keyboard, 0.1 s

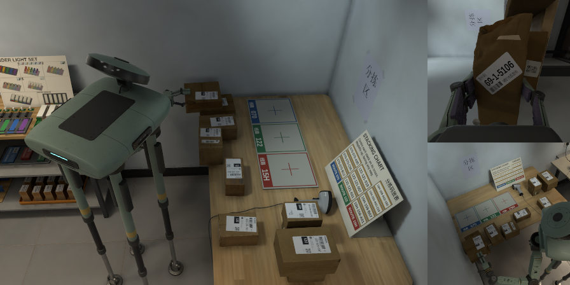R -162 1327 1788, 99 0 10, 0 100 0, 77. Base. Camera 1438, 0 69 73, 100 1 0

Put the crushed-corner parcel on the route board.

> a1 r5 s1 x9
